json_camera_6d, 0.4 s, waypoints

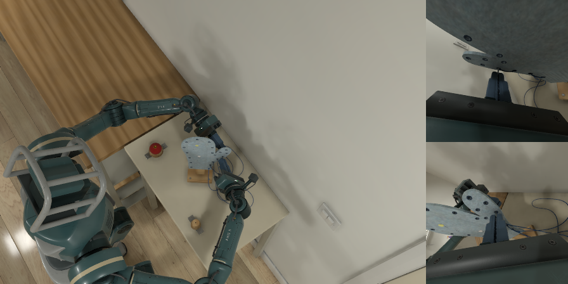R 35 74 1673, -27 -70 66, 69 33 64, 2. L 36 26 1695, 59 81 -3, -45 35 82, 1. Base. Camera 1754, 3 -42 -91
{"right": {"position": [0.035, 0.074, 1.673], "rotation": [0.670, -0.628, -0.396, 0.692, 0.334, 0.640], "gripper": 0.002}, "left": {"position": [0.036, 0.026, 1.695], "rotation": [-0.677, 0.468, -0.568, -0.446, 0.354, 0.822], "gripper": 0.001}, "base": [0.000, 0.000, 0.000]}

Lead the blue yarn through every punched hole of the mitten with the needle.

{"right": {"position": [0.035, 0.074, 1.673], "rotation": [0.670, -0.628, -0.396, 0.692, 0.333, 0.640], "gripper": 0.000}, "left": {"position": [0.036, 0.026, 1.695], "rotation": [-0.678, 0.467, -0.568, -0.446, 0.353, 0.822], "gripper": 0.015}, "base": [0.000, 0.000, 0.000]}
